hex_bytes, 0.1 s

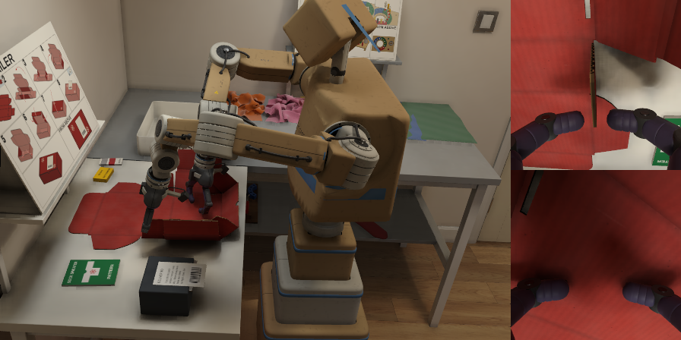R -130 878 1218, -15 98 -10, 54 0 -84, 44, tips 0 -31 130, 0 30 130. L -248 824 1062, -26 96 8, 4 9 -100, 18, tips 0 17 130, 0 -18 130. Base. Camera 1680, 3 52 86, 100 -6 0

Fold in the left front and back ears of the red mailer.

80080080080080080087B80080080080080E80080280481E800800800ECA800800800800800800800800800
